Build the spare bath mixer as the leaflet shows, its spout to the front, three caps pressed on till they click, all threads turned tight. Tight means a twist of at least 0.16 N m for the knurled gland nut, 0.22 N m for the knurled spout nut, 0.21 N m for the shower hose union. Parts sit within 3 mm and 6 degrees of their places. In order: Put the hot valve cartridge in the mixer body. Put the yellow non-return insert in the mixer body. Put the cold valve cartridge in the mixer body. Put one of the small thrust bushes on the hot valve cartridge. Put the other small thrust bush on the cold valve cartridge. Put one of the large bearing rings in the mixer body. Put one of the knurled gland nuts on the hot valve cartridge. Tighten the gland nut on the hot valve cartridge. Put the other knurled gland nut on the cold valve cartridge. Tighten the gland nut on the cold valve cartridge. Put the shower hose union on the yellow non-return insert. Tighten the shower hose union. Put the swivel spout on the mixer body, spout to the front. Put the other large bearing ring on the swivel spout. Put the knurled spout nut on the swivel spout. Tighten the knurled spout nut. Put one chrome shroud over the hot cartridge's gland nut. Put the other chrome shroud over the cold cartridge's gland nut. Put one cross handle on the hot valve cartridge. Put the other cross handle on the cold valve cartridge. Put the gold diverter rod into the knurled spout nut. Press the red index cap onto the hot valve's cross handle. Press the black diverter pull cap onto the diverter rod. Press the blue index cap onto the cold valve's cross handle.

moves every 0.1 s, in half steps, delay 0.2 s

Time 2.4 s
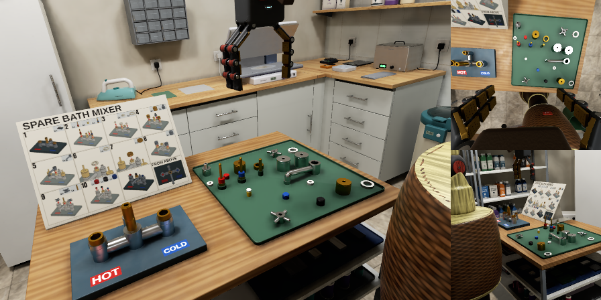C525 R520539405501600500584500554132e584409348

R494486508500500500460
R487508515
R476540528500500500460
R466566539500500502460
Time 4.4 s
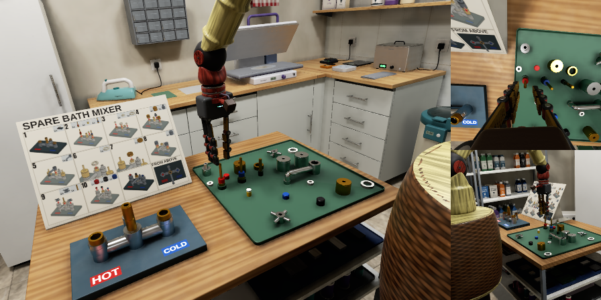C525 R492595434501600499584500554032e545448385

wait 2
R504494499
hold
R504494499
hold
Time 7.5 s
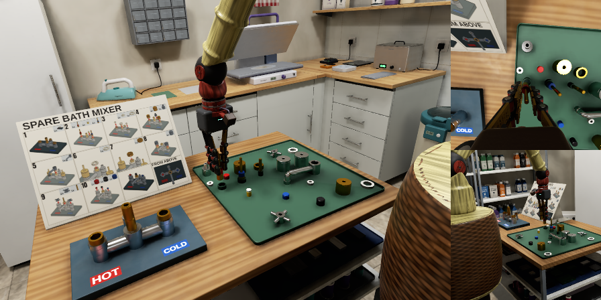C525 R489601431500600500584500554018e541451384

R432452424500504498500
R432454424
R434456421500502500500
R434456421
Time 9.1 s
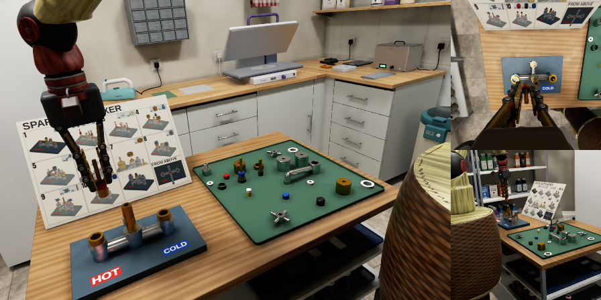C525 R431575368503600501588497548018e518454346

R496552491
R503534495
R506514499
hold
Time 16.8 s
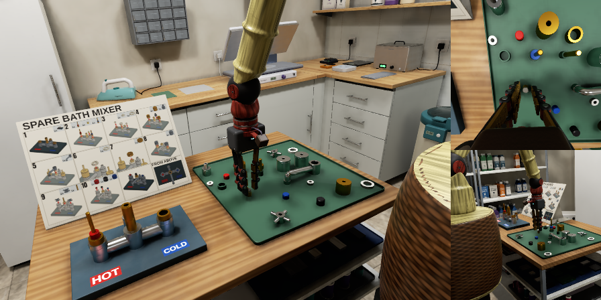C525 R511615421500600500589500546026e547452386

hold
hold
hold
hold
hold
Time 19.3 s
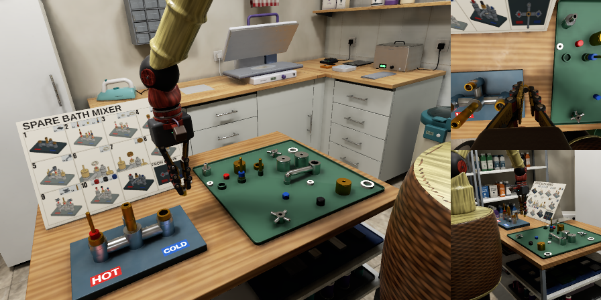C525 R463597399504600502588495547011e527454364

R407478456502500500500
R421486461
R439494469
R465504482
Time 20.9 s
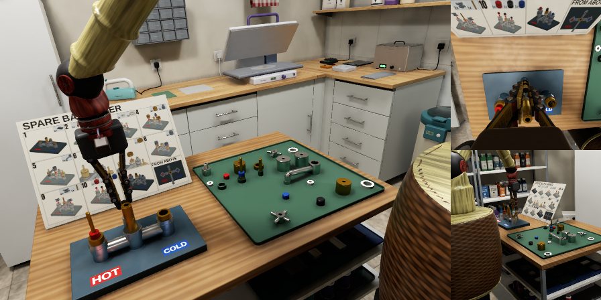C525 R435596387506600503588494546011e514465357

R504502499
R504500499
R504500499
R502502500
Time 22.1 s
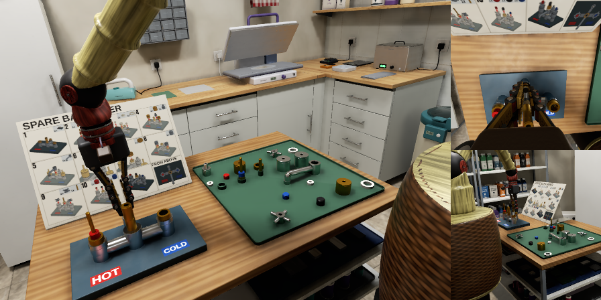C525 R435601387506600503588494547011e513468358

hold
hold
hold
R504494499
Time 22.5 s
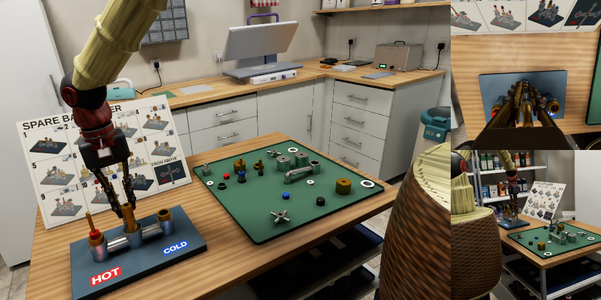C525 R435601387506600503588494546024e513469358

hold
hold
R504482499500500500508
R504470501
R512464507
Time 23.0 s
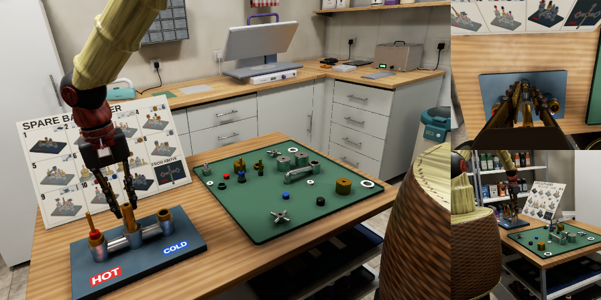C525 R435600387506600503588493546024e513468358

R527470516
R547474534
R567480550499500502500
R581486563
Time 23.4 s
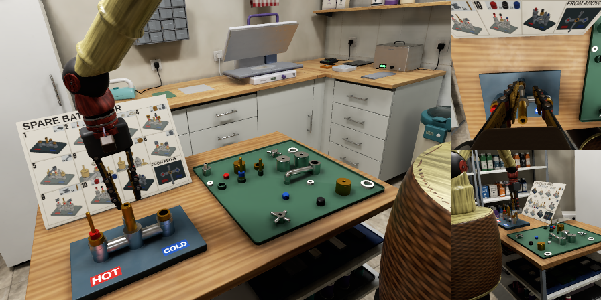C525 R440594391506600503588494547032e517462359

R586490566
R588494565500500500500
R585496564
R587496563500500500500
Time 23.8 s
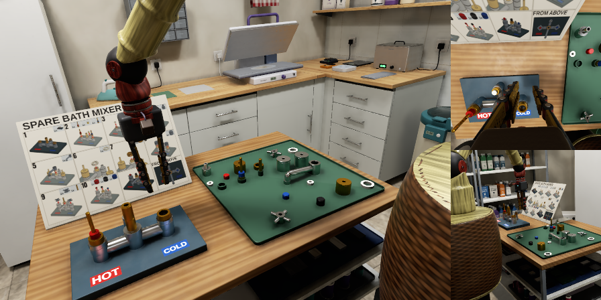C525 R457593404504600502588496546032e527454367

R587496563499500502500
R588496565
R588496565
R586496566500500500500
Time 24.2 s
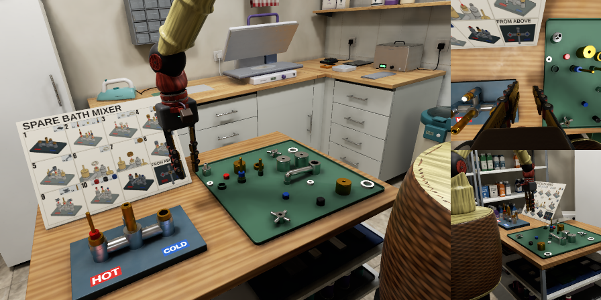C525 R475593417502600501588498547032e536449374

R587496563
R586496566500500502500
R585498564
R577500556
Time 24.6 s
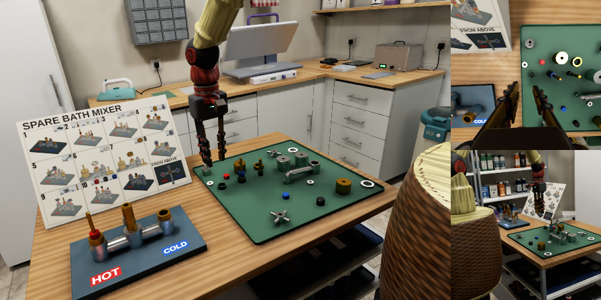C525 R493593431501600500588499547032e546446382

R562502545
R542504531500500500500
R527506518
R514502507
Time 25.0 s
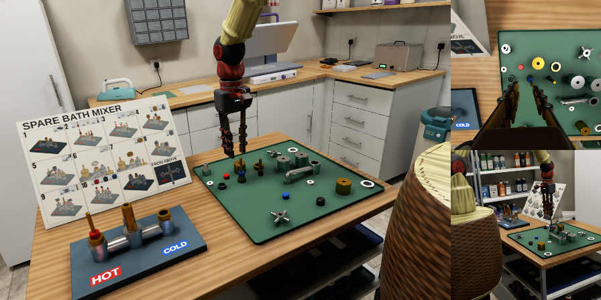C525 R506594441500600500588500547032e553446388

hold
R502496500
hold
hold
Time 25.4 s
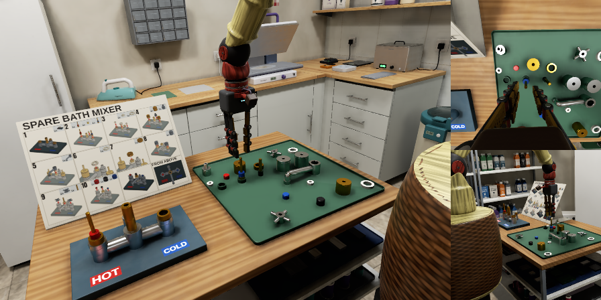C525 R507595442500600500588500547032e553446389

R504508501
R504522499
R504542499
R502554500
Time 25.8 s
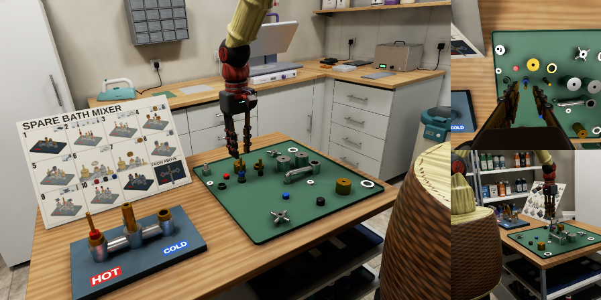C525 R507597442501600500588500547032e553448390

R504558499
R504550499
R504534499
R503522497500500502475
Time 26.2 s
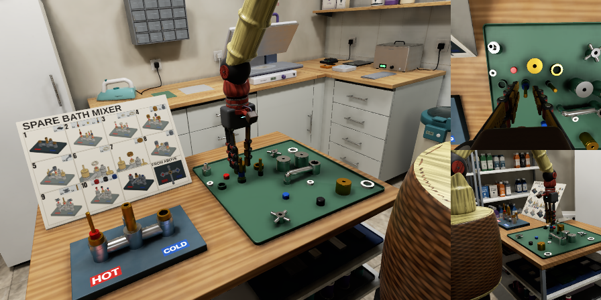C525 R507609442501600499588500547032e549455394

R502508500
R504502499
hold
hold
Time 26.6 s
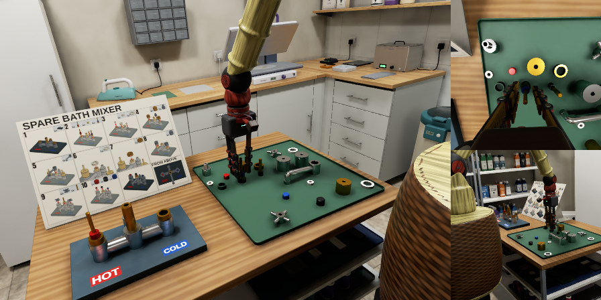C525 R507612442500600500589500547032e548458395

hold
hold
hold
hold
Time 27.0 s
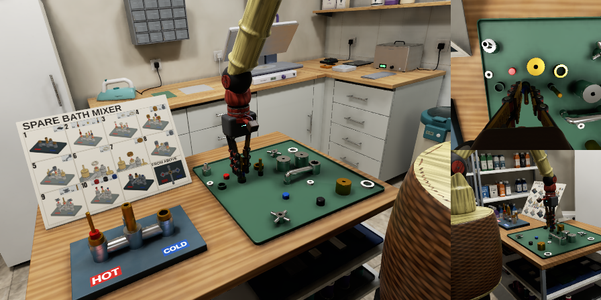C525 R507613442500600500589500547019e548458395

R502484500
R501470498
R496460493
R492460483
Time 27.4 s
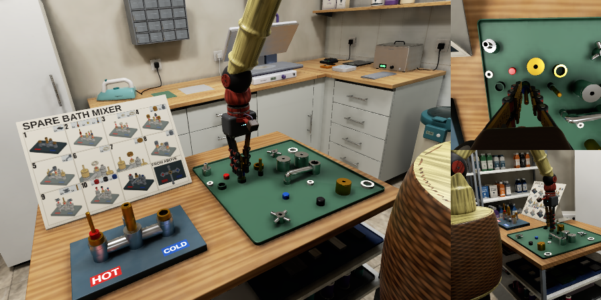C525 R507610442500600500588500547018e549456394

R472460461
R453460439500500498500
R440464422
R435468417
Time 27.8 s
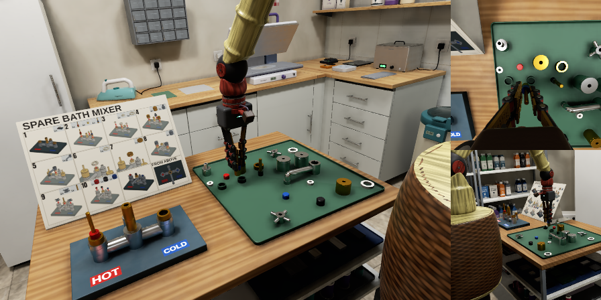C525 R501603435500600500588500547018e547450387

R434472415500500500500
R436472414
R436472414
R434472413
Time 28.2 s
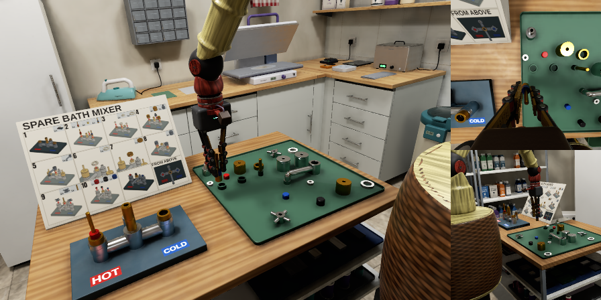C525 R487597417502600501588498547018e541447376

R434474413500500500500
R434474413
R434476415
R438480420
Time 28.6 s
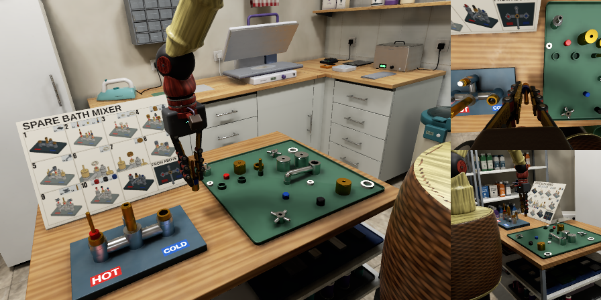C525 R472592399502600502589497546018e535445364

R449488432498500500500
R460494446
R478504468
R490510486500500500500
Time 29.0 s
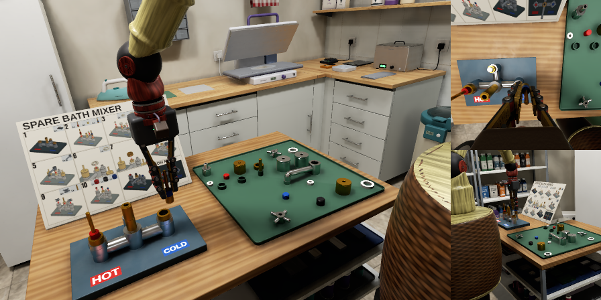C525 R460590385503600501588497547018e530447356

hold
hold
hold
hold
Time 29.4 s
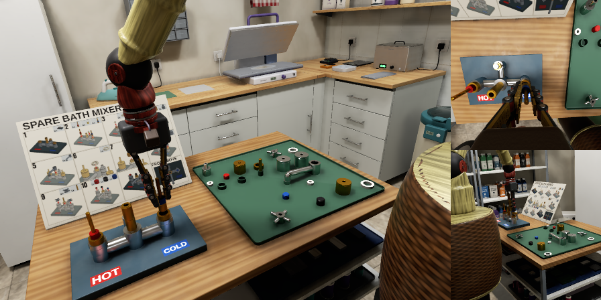C525 R459592383503600501588497547018e528448356

hold
R501498498
R501500498
R502500500
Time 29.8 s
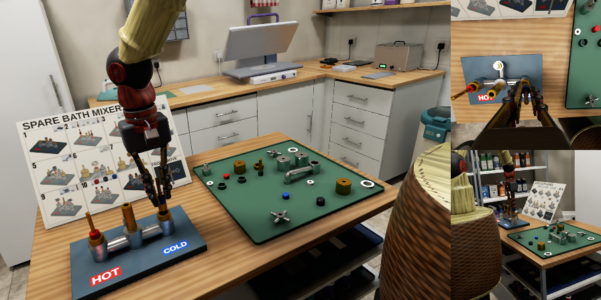C525 R459592383503600501588497547018e528448356

R504500499
R504502499498500500500
R504504499
R502504500
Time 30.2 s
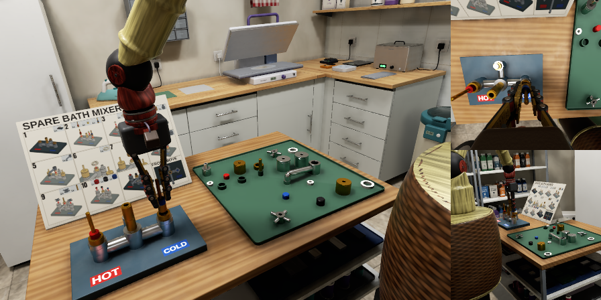C525 R459593383503600501588497547018e527449356

R502502500
R504502499
R504502499
R504504499
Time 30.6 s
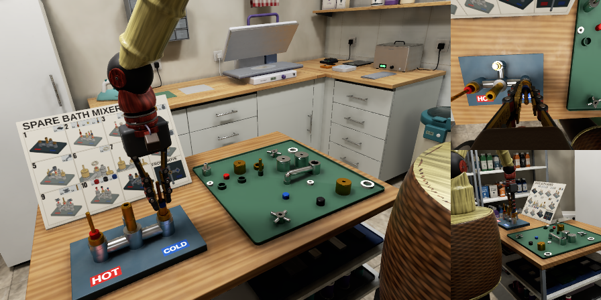C525 R459595383503600501588497547018e527450356

R504506499
R504508499
R502508500
R502506500
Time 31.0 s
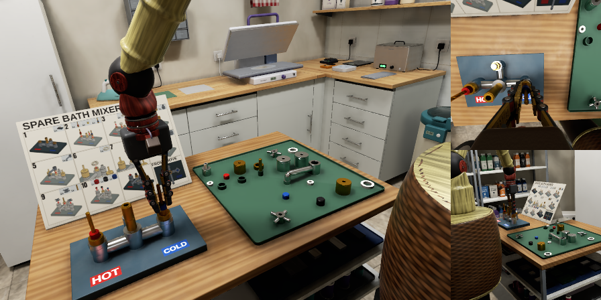C525 R459597383503600501588497547018e526451357

R504506499
R504508499
R504508499500500500512
hold
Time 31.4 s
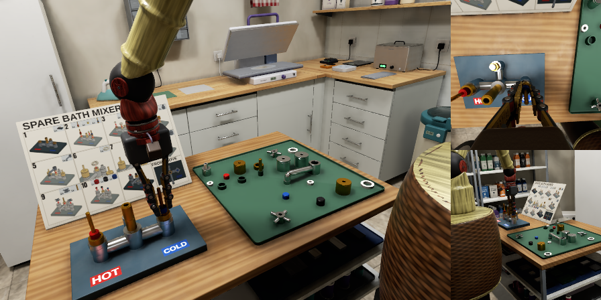C525 R459599383503600501588497547018e525453357

R504498499
hold
hold
hold
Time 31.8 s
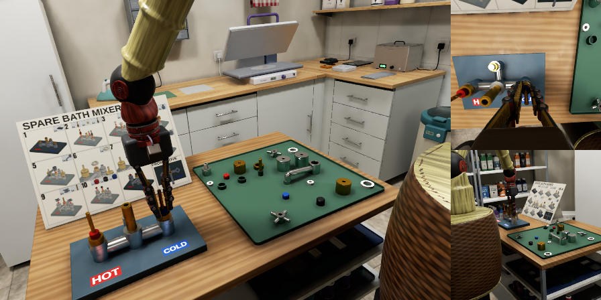C525 R459600383503600500588497547024e525453357

hold
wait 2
R502480500
R504460499500500500503
R506428501
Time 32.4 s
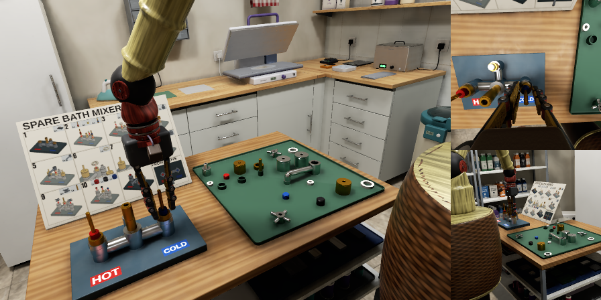C525 R459600383503600500588497547030e525453357

R513408501
R521396509
R537400518
R556422530
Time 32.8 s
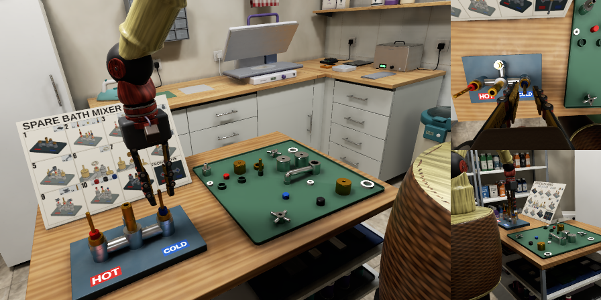C525 R460585383503600501588497547033e533442355

R575450538
R588484543
R594508547500500500500
R598526549
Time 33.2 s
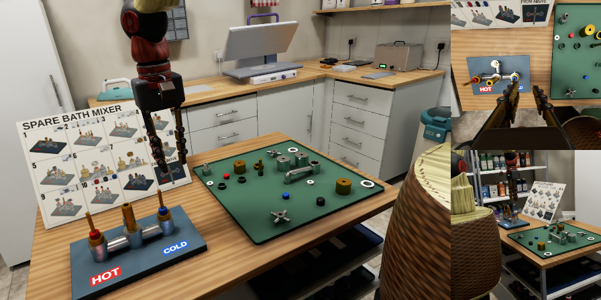C525 R472571389503600500588498547033e545432356

R598532547
R596534547
R595536545
R595536545
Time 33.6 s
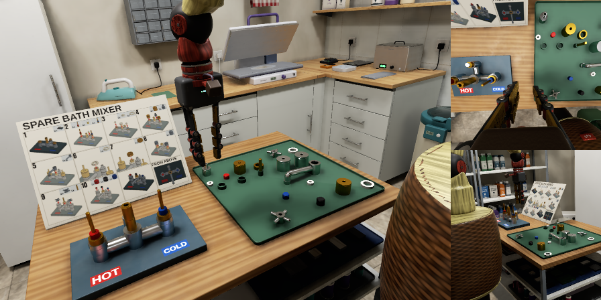C525 R492577399502600500588498547033e553430362

R595536545
R596536547
R596536547500500502500
R596534547
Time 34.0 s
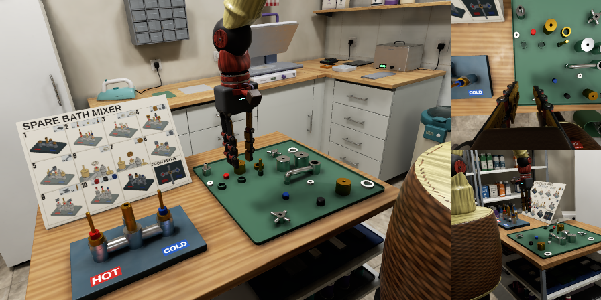C525 R511586408502600500588498547033e559432369

R595534545
R593534546
R593536546
R594536547
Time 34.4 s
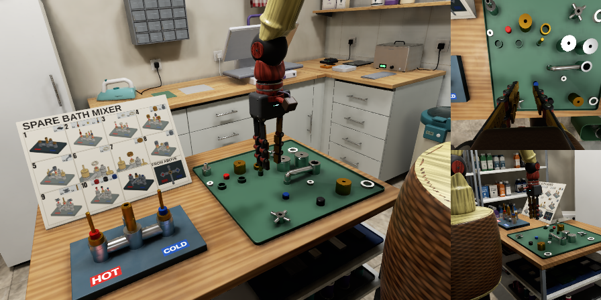C525 R531594418500600499588500547033e566434378

R593538546
R582536540
R568530533
R546522522502500500500
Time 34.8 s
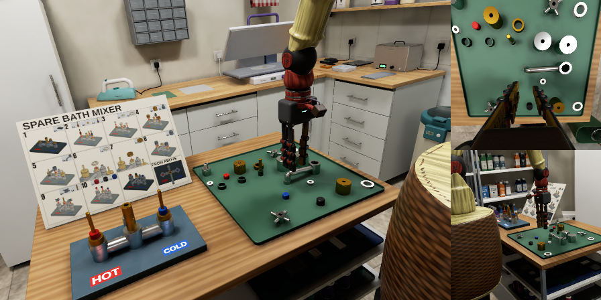C525 R550602427500600499588500547033e574439388

R529516511
R514508505
R504500501
hold
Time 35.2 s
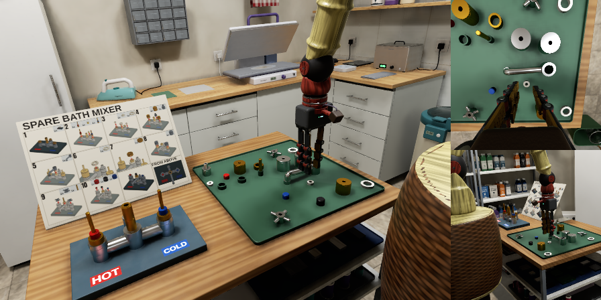C525 R559607432500600499588500547033e577442393

hold
hold
hold
R501510498
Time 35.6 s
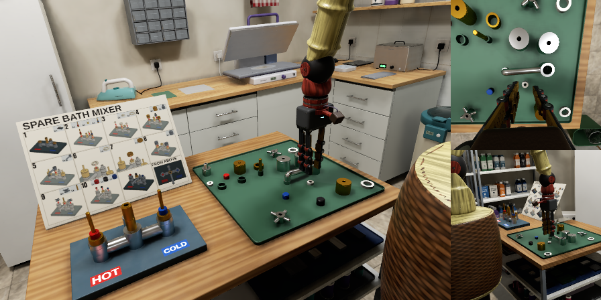C525 R559607432501600500588500547033e577442393

R501524496
R503538495
R502542500500500502500
R502536500
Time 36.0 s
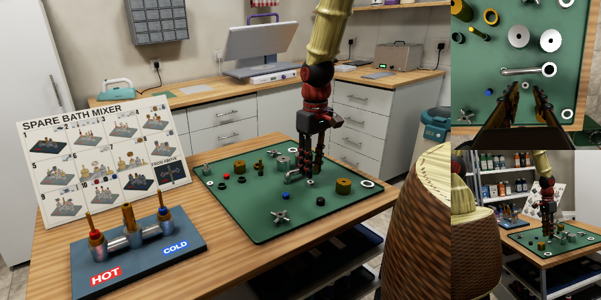C525 R559612431501600499588500547033e575445395

R501524498500500502475
R501510498
hold
hold
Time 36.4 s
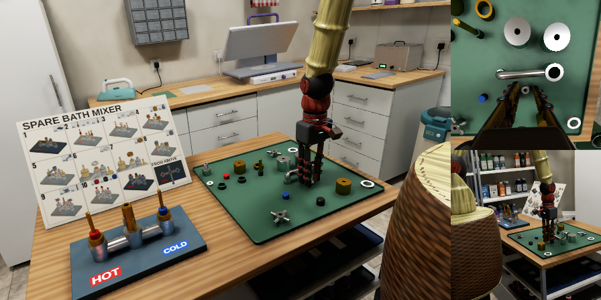C525 R559618431500600499588501547033e574450398

Re485500522
Re485500522
hold
R502500500
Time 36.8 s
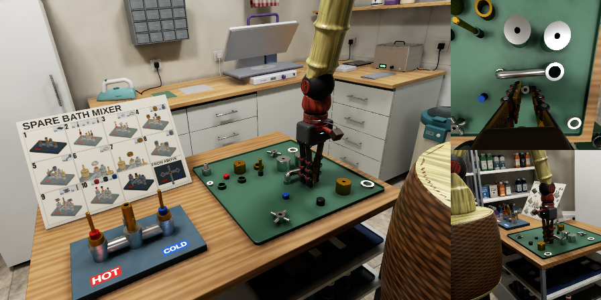C525 R559618431500600500588501547018e573449400

hold
hold
R501486498
R499470496
